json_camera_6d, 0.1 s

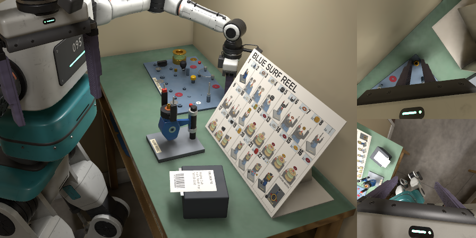R -203 -27 660, -1 82 57, -78 35 -52, 128. L 180 -78 1411, -2 82 57, -21 55 -81, 31. Base. Camera 757, 1 -83 -56
{"right": {"position": [-0.203, -0.027, 0.660], "rotation": [0.631, 0.445, -0.636, -0.776, 0.350, -0.525], "gripper": 0.128}, "left": {"position": [0.180, -0.078, 1.411], "rotation": [0.978, 0.133, -0.162, -0.209, 0.550, -0.808], "gripper": 0.031}, "base": [0.000, 0.000, 0.000]}

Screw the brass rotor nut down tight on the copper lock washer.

{"right": {"position": [-0.204, -0.027, 0.660], "rotation": [0.631, 0.445, -0.636, -0.776, 0.350, -0.524], "gripper": 0.128}, "left": {"position": [0.180, -0.075, 1.413], "rotation": [0.978, 0.131, -0.164, -0.209, 0.551, -0.808], "gripper": 0.031}, "base": [0.000, 0.000, 0.000]}
